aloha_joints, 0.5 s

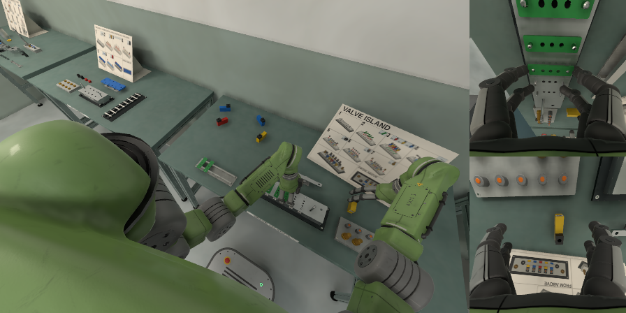R joints 12 7 64 31 135 127 33, 567 -303 101, 0 0 -100, 0 100 0, 126, tips 18 -74 147, 18 74 147, -18 74 147, -18 -74 147. L joints -20 -9 49 66 154 125 -20, 464 -22 57, -2 -31 -95, 100 0 -2, 66, tips 18 45 147, 18 -37 146, -18 -31 146, -18 29 146. Torso joints 780. Base. Camera 95 36 765, 49 30 -82, 52 -86 0
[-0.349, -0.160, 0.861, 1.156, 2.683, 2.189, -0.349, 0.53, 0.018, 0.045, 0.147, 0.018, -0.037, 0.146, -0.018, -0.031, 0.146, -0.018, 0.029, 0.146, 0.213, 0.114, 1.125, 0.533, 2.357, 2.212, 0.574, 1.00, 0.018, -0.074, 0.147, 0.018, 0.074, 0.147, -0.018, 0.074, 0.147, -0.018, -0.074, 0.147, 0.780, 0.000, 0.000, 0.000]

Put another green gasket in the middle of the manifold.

[-0.349, -0.158, 0.855, 1.154, 2.687, 2.180, -0.344, 0.57, 0.019, 0.049, 0.147, 0.018, -0.040, 0.146, -0.018, -0.034, 0.146, -0.018, 0.032, 0.146, 0.213, 0.117, 1.122, 0.531, 2.357, 2.211, 0.574, 1.00, 0.018, -0.074, 0.147, 0.018, 0.074, 0.147, -0.018, 0.074, 0.147, -0.018, -0.074, 0.147, 0.779, 0.000, 0.000, 0.000]
